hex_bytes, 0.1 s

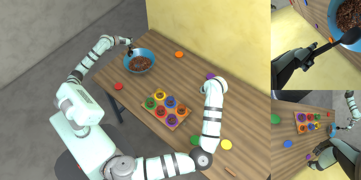R 247 964 577, 60 77 24, -74 41 53, 26, tips 13 20 104, 17 59 105, 4 59 105. L -167 1053 1101, 40 37 84, -90 -4 44, 0, tips 55 -80 66, 19 -34 51, 4 -35 46. Base. Camera 1292, -11 83 54, 99 13 0

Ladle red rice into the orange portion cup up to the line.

8047FE7FB800800800AD88008008008008008008008008008BF7C27E18427F682AFFF800800800800800800800800800800800800
